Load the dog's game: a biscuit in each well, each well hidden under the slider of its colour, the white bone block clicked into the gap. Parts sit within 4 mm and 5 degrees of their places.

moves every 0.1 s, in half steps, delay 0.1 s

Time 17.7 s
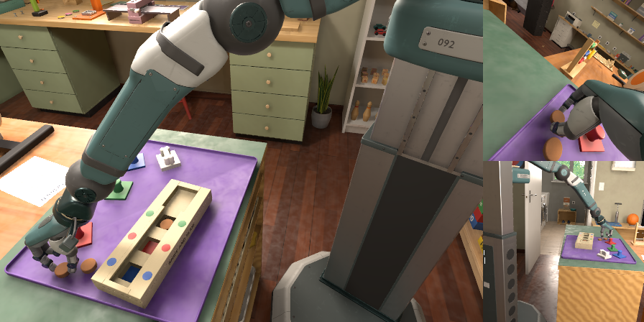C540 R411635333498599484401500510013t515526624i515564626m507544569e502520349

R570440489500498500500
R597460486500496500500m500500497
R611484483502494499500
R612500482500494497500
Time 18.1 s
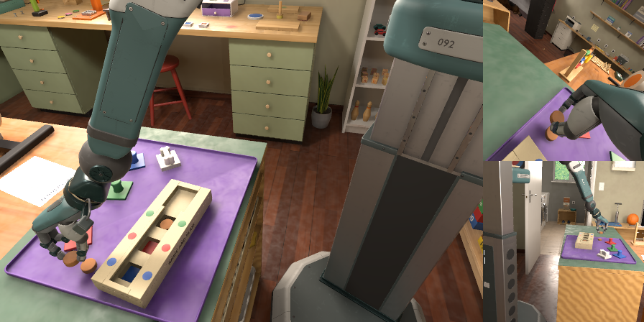C540 R426626331498599484400499508013t515526624i515564626m507544566e500497346

R607506481500494497500
R582514485
R553520490500496500500
R526516495
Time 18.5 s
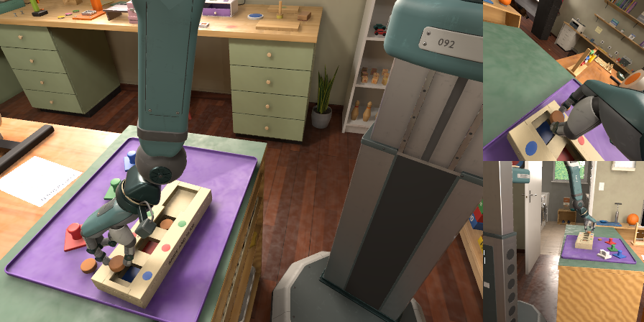C540 R445628328499599484400500504013t515526624i515564626m507544565e500493343

R509508496
R500500497
hold
hold
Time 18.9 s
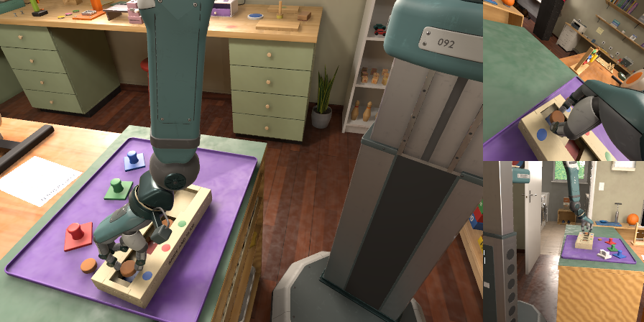C540 R447629327499599484400500504013t515526624i515564626m507544565e500493343

hold
R498500501
R498500504
hold
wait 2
